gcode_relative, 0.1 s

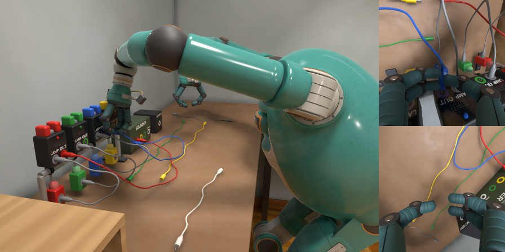R 415 -223 153, 7 -13 -99, 91 42 1, 19, tips 0 -18 130, 12 18 131, -12 18 131. L 600 115 138, 14 32 -94, 23 91 34, 3, tips 0 11 129, 12 -9 129, -12 -9 131. Base. Camera 278 916 414, 11 -95 -29, -99 -12 0

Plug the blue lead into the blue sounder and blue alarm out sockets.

T1 G91 G1 X0.0 Y0.0 Z0.0 A0.0 B0.0 C0.0 S19.3
T2 G91 G1 X2.7 Y-0.4 Z0.3 A0.0 B0.0 C0.0 S0.0
